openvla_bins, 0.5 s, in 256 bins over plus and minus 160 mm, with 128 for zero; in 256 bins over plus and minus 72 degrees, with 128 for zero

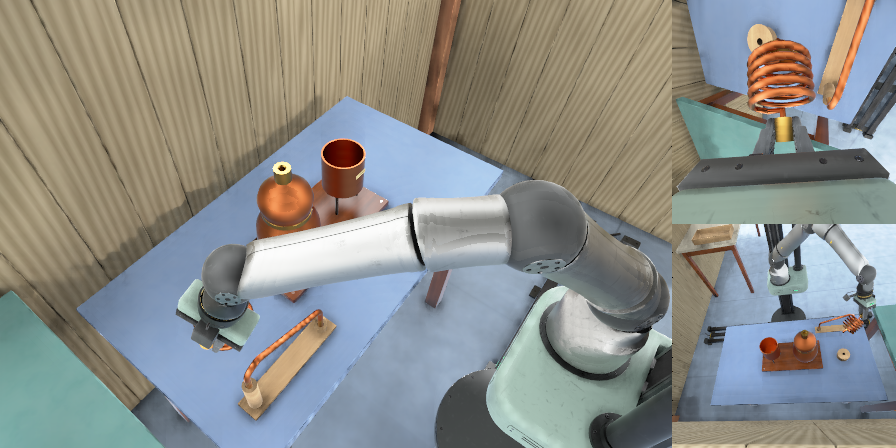R -207 188 765, -34 56 76, 86 51 1, 23. Camera 1672, 1 -63 -78

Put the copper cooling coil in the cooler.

189 57 129 100 128 143 0
